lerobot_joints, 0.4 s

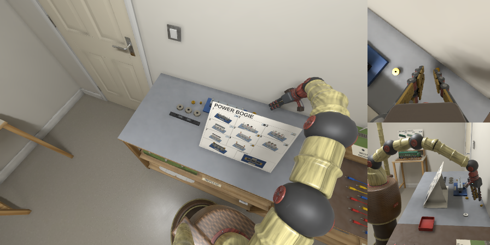R joints -10 57 13 49 17 52 -60, 861 204 67, 14 25 -96, 87 -49 -1, 26. Torso joints 252. Base. Camera 31 238 886, 36 34 -87, 68 -73 0
{"j1.pos": -9.5, "j2.pos": 57.4, "j3.pos": 12.6, "j4.pos": 48.5, "j5.pos": 16.9, "j6.pos": 51.8, "j7.pos": -60.2, "grip.pos": 20, "t1.pos": 251.8, "forward.pos": 0.0, "left.pos": 0.0, "turn_left.pos": 0.0}

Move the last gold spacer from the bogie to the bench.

{"j1.pos": -8.5, "j2.pos": 60.8, "j3.pos": 11.3, "j4.pos": 45.3, "j5.pos": 16.2, "j6.pos": 50.1, "j7.pos": -52.2, "grip.pos": 20, "t1.pos": 251.8, "forward.pos": 0.0, "left.pos": 0.0, "turn_left.pos": 0.0}
